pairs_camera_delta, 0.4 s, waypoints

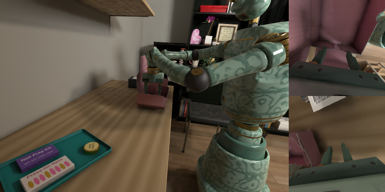R 122 -122 1197, -19 98 6, 16 -3 99, 30. L 47 -10 829, -1 95 33, 98 7 -19, 62. Base. Camera 1109, 5 -94 -34

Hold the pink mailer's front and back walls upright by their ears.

R: position x=-1 y=+16 z=+5 rotation rx=+0.2 ry=+0.1 rz=+0.1 | L: position x=+2 y=+12 z=+3 rotation rx=-0.3 ry=+0.0 rz=+0.1 grip=+1 | base forward=+0 left=+0 turn_left=+0.0
